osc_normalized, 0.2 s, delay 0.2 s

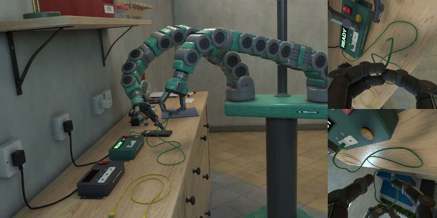R 721 -443 896, 52 61 -60, -85 32 -41, 66, tips 0 -24 146, 12 96 134, -12 24 147. L 747 -339 946, 31 -26 -91, -53 75 -39, 0, tips 0 8 130, 12 -4 130, -12 -3 132. Camera 1986 240 1279, -88 -42 -22, -42 91 -8

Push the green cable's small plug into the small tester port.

[0.000, 0.000, 0.000, 0.000, 0.000, 0.000, -0.06, 0.000, 0.000, 0.000, 0.000, 0.000, 0.000, 0.000, 0.000, 0.000, 0.000, 0.000, 0.000, 0.000, 0.000, 0.000, 1.00, 0.000, 0.000, 0.000, 0.000, 0.000, 0.000, 0.000, 0.000, 0.000]
